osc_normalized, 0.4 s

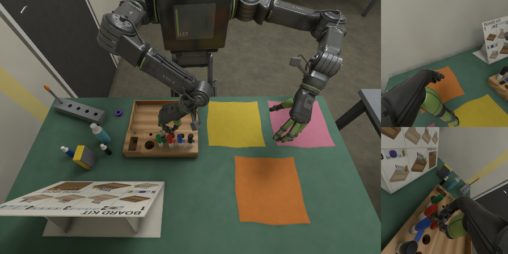R 476 -114 116, -3 -6 -100, 1 -100 6, 6, tips 15 35 124, 24 53 125, 6 57 126, -10 43 56, -22 42 51. L 522 258 203, -5 -46 -89, -99 11 0, 96, tips 15 12 123, 21 -106 124, 4 -106 125, -13 -107 122, -28 -104 102. Base. Camera 858 -33 760, -51 0 -86, 4 100 -2

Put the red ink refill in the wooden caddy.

[0.002, -0.002, -0.115, 0.000, 0.000, 0.000, 1.00, 0.000, 0.000, 0.000, 0.000, 0.000, 0.000, 0.000, 0.000, 0.000, 0.000, 0.000, 0.000, 0.000, 0.000, 0.000, 0.000, 0.000, 0.000, 0.000, 0.000, 0.000, -1.00, 0.000, 0.000, 0.000, 0.000, 0.000, 0.000, 0.000, 0.000, 0.000, 0.000, 0.000, 0.000, 0.000, 0.000, 0.000, 0.000, 0.000, 0.000]
